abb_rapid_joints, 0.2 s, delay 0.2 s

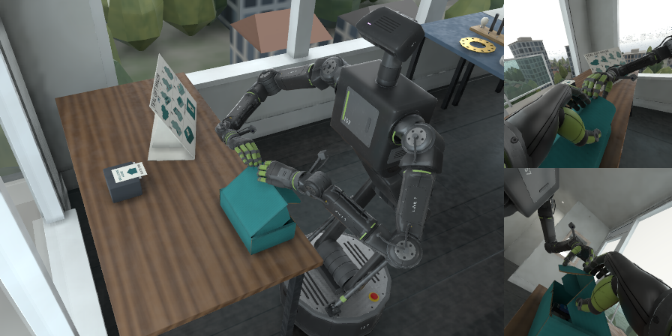R joints 39 56 -63 88 -10 66 67, 401 -132 154, -2 87 -49, -2 49 87, 56, tips 14 11 124, 21 81 126, 4 82 125, -12 82 121, -28 84 109. L joints 41 40 -57 123 61 -40 29, 374 -41 180, -13 -61 -78, -69 63 -37, 55, tips 16 -12 124, 21 -82 125, 4 -82 125, -12 -82 122, -28 -85 109. Torso joints 443. Base. Camera 921 853 1134, -34 -66 -66, -90 43 3
T_ROB_R: MoveAbsJ [39.4,55.7,-63.1,87.5,-9.6,66.2,66.5], vmax, fine, tool0;
T_ROB_R: g_MoveTo 55.5;
T_ROB_R: Set_thumb [14.4,11.1,124.2];
T_ROB_R: Set_index [21.1,80.9,125.7];
T_ROB_R: Set_middle [3.9,82.3,125.5];
T_ROB_R: Set_ring [-12.1,82.3,121.5];
T_ROB_R: Set_little [-27.6,84.3,109.0];
T_ROB_L: MoveAbsJ [41.1,39.7,-57.3,123.3,61.4,-39.6,29.4], vmax, fine, tool0;
T_ROB_L: g_MoveTo 55.5;
T_ROB_L: Set_thumb [15.6,-11.7,124.2];
T_ROB_L: Set_index [21.0,-82.2,125.3];
T_ROB_L: Set_middle [4.4,-82.2,125.3];
T_ROB_L: Set_ring [-12.3,-82.0,121.6];
T_ROB_L: Set_little [-27.9,-84.5,109.0];
Set_torso [442.6];
Set_base [0.0,0.0,0.0];

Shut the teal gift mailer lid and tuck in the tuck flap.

T_ROB_R: MoveAbsJ [39.4,59.1,-62.0,88.7,-8.3,68.0,67.4], vmax, fine, tool0;
T_ROB_R: g_MoveTo 55.0;
T_ROB_R: Set_thumb [14.6,11.3,124.8];
T_ROB_R: Set_index [21.0,81.1,125.9];
T_ROB_R: Set_middle [3.9,81.4,125.5];
T_ROB_R: Set_ring [-12.2,83.0,121.5];
T_ROB_R: Set_little [-27.8,84.9,109.1];
T_ROB_L: MoveAbsJ [40.9,40.6,-57.8,122.2,63.6,-38.2,26.6], vmax, fine, tool0;
T_ROB_L: g_MoveTo 55.1;
T_ROB_L: Set_thumb [15.4,-12.2,124.2];
T_ROB_L: Set_index [20.8,-82.6,125.3];
T_ROB_L: Set_middle [3.4,-82.1,125.3];
T_ROB_L: Set_ring [-12.3,-82.1,121.6];
T_ROB_L: Set_little [-27.9,-84.6,109.0];
Set_base [0.0,0.1,0.0];
